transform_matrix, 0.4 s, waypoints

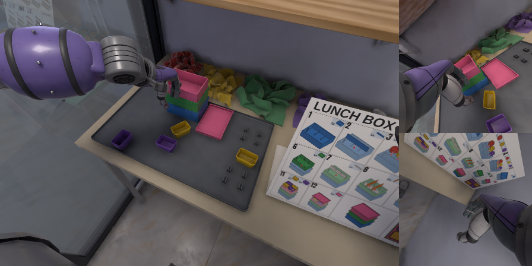R 261 -272 281, -79 -25 -55, 60 -48 -64, 46, tips 15 16 124, 21 78 125, 4 78 125, -12 79 122. L 480 281 164, 4 0 -100, -100 2 -4, 32, tips 15 -25 124, 24 -71 126, 6 -72 126, -10 -40 66. Base. Head 24 54. Camera 135 30 567, 54 24 -81, 41 -91 0
right matrix: 0.101 0.601 -0.793 0.261 0.841 -0.477 -0.255 -0.272 -0.532 -0.641 -0.554 0.281; gripper: 0.046; thumb: 0.015 0.016 0.124; index: 0.021 0.078 0.125; middle: 0.004 0.078 0.125; ring: -0.012 0.079 0.122
left matrix: -0.024 -0.999 0.036 0.480 -1.000 0.024 0.003 0.281 -0.004 -0.036 -0.999 0.164; gripper: 0.032; thumb: 0.015 -0.025 0.124; index: 0.024 -0.071 0.126; middle: 0.006 -0.072 0.126; ring: -0.010 -0.040 0.066
base: 0.000 0.000 0.000
head: 0.419 0.943

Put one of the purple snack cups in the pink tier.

right matrix: 0.101 0.602 -0.792 0.261 0.841 -0.477 -0.255 -0.273 -0.532 -0.640 -0.554 0.281; thumb: 0.015 0.017 0.124
left matrix: -0.032 -0.998 0.058 0.400 -0.999 0.032 -0.002 0.277 0.000 -0.058 -0.998 0.107; gripper: 0.020; thumb: 0.015 -0.029 0.124; index: 0.024 -0.063 0.125; middle: 0.006 -0.064 0.125; ring: -0.010 -0.040 0.067
head: 0.419 0.942
